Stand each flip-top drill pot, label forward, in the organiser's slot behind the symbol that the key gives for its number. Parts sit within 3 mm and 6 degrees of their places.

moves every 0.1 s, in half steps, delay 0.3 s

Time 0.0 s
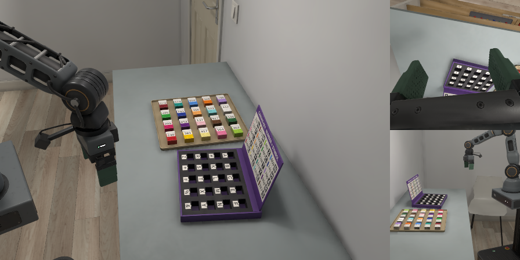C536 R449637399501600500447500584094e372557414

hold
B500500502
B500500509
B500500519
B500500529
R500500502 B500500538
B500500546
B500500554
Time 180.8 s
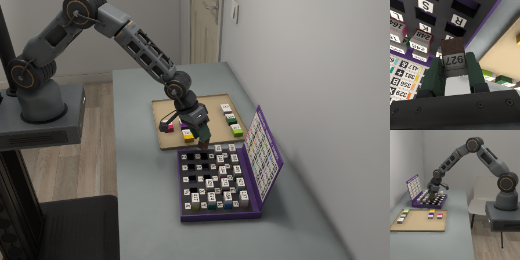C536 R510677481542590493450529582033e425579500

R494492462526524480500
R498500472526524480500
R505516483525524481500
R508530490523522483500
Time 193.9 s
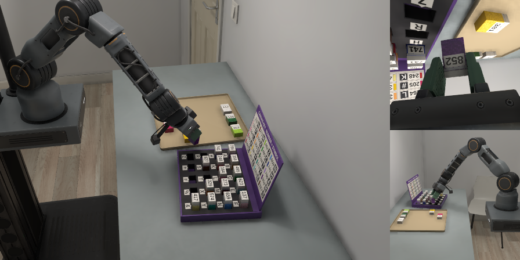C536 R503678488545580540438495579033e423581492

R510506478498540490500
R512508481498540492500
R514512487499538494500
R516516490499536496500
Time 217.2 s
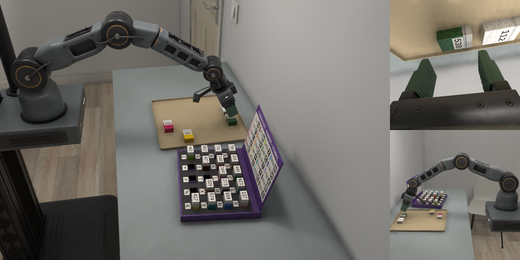C536 R538686538540591511477498597065e442603522

R500502498
hold
hold
R502518500500502500500
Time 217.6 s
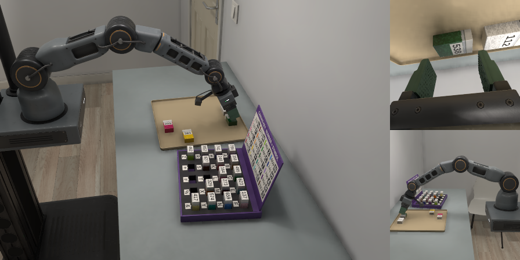C536 R540689539541590510478500598065e444608523

R502534502498502500500
R503542504
R502530502500500500487
R500518500
R500510500
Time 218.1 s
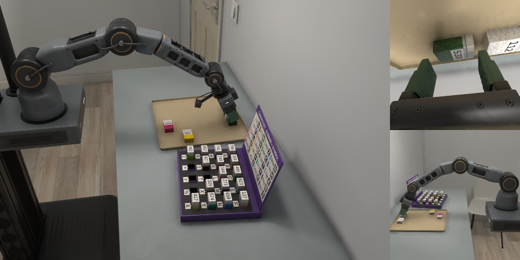C536 R540693539541591509479500598065e444610524

hold
R500500500
hold
hold
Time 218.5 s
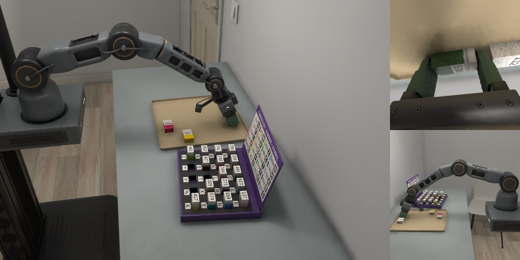C536 R540697539541591509479500598058e445613524

R500496500500500500496
R498490498
R491486494
R481484488
R465490479
R453498471
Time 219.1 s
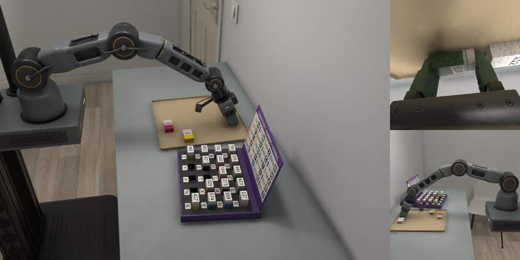C536 R540696539541591509479500598055e445613524

R453508471
R463514477
R479514486
R491508494500500500510
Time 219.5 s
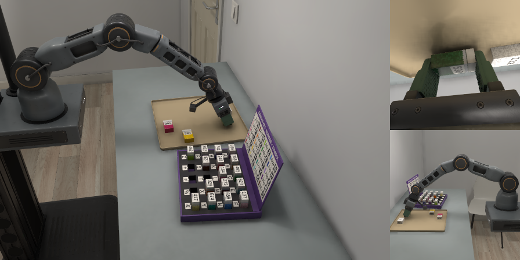C536 R534694535542591509479500598055e442604522

hold
R500502500
hold
hold
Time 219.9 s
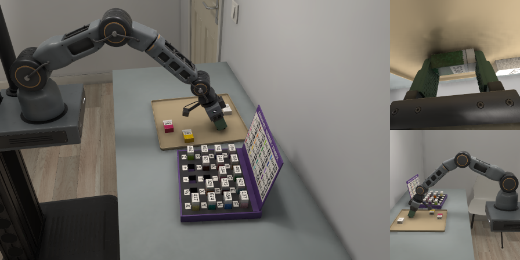C536 R528697532542591509479500598055e441601520

hold
R500498500
R500494500
R500488500
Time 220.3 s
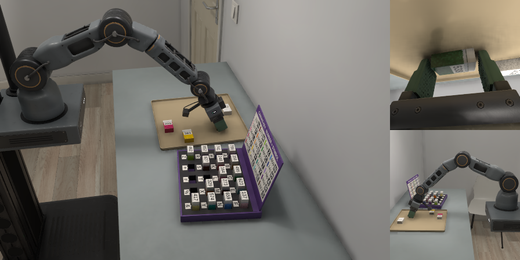C536 R528697532542591509479500598065e441601520

R500476500496498501500
R500466500495494503500
R498468500489486506500
R498480498484480512478
